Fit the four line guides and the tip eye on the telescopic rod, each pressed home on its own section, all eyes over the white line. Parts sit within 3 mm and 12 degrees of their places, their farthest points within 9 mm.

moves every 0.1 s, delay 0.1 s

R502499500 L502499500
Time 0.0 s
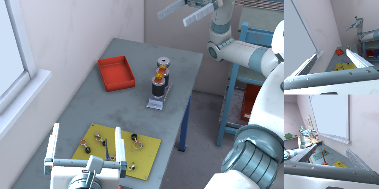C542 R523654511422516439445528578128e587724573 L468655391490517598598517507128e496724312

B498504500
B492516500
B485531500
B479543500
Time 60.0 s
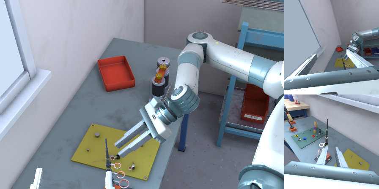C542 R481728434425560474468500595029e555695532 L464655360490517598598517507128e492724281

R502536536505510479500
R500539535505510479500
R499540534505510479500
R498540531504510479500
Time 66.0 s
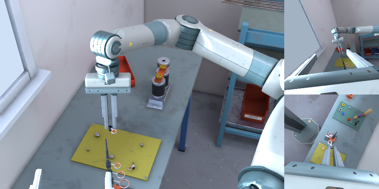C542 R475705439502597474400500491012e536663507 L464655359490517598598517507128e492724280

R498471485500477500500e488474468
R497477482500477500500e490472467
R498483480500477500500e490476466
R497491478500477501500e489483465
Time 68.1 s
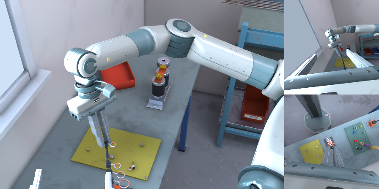C542 R472710423517597481425500434012e527658488 L464655360490517598598517507128e492724280

R501533500
R501527500
R501521500
R501517501
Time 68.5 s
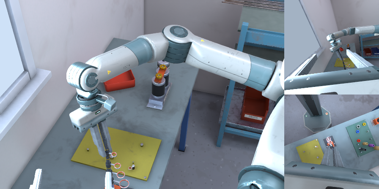C542 R472719423517597481425500434012e527663489 L464655359490517598598517507128e492724280

R500513501
R500514501
R500514501
hold
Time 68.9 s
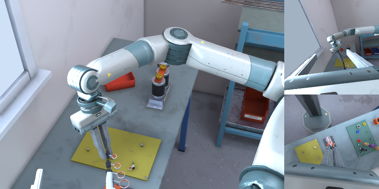C542 R472722423517596480425499434013e527665489 L465655359490517598598517507128e492724281

hold
hold
R501504500
R501499500
R501498500
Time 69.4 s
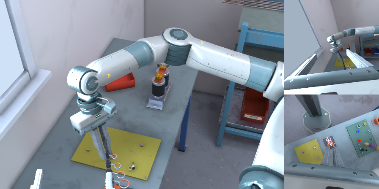C542 R472722423518596480425500434012e527665489 L464655359490517598598517507128e492724280

R501497500501500501515
hold
hold
hold
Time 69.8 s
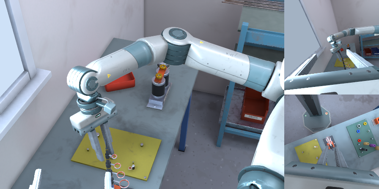C542 R472722423517597481425500433027e527665489 L464655359490517598598517507128e492724280

R501498501500500500500
R500494501
R500489502
R499480504500501500500
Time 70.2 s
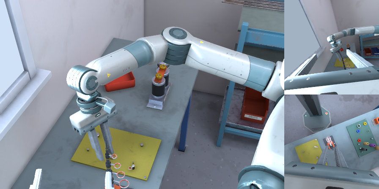C542 R471720423517597481425500434027e527664489 L464655360490517598598517507128e492724280

R498475506499503500500
R497474508499507499500
R498479509498512499500
R500487509498517498500
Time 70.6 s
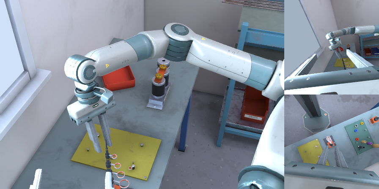C542 R470712426517596479421500439027e528660489 L464655359490517598598517507128e492724280

R502494509497521498500
R503500508496523498500e509500522
R504503508496523499500
R505506507496524499500
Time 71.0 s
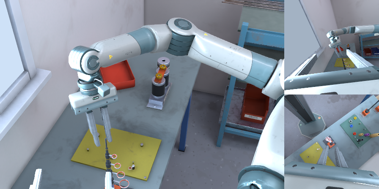C542 R470711428512595471408500462027e531659497 L464655360490517598598517507128e492724280

R506509507496524499515
R507512507496524499500
R507513507495523499500
R508514506495523500500
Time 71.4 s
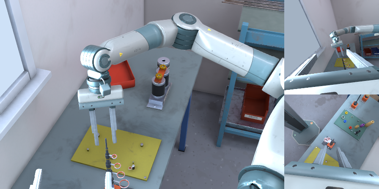C542 R472715431503593464401500490042e536661508 L464655359490517598598517507128e492724280

R509515506495523500500
R510516505496523500500
R510516504496523500500
R509516504496523501500
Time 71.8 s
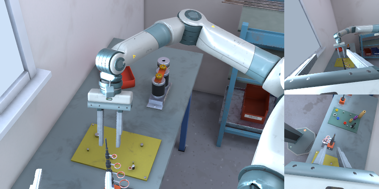C542 R475721433493591460402500518042e542664517 L464655360490517598598517507128e492724280

R509516503496523501500
R510516503496524502500
R511516503496524502500
R511515503496524502500e514495514
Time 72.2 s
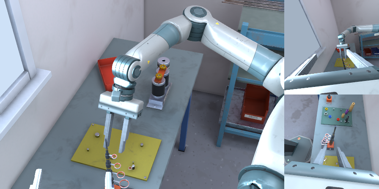C542 R478727434479589460411499545042e548664524 L464655359490517598598517507128e492724281

R510515503496523502500e512495511
R509516504496523502500e510495509
R510516504496523503500
R509516504497523503500
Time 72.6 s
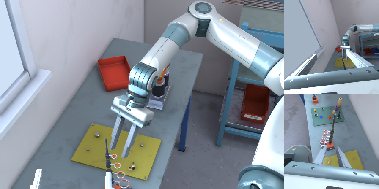C542 R481733435466587464427500568042e552662528 L464655359490517598598517507128e492724280

R510516504497524503500
R509516504497524503500
R509516505497524503500
R509515505498524503500
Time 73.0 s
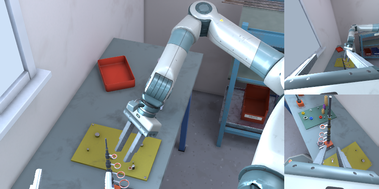C542 R483739436453584473449500586042e553664529 L464655359490517598598517507128e492724281

R509514505498524504500
R508514505499524504500
R508514505499524504500e485521488
R508514506499524504500e483520484
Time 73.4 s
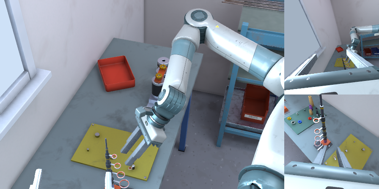C542 R486744438444581486476500597042e549672526 L464655359490517598598517507128e492724281

R509514506499523505500e483520483
R509513507500523505500
R509514507500523504500
R509514507501524504500
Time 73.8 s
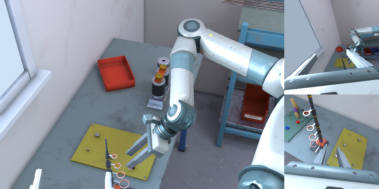C542 R489749440438578502503500600042e543679521 L464655359490517598598517507128e492724280

R508515507501524504500
R507514507501524504500e480523472
R506514508501524504500e481520470
R505514508502524504500e479506467
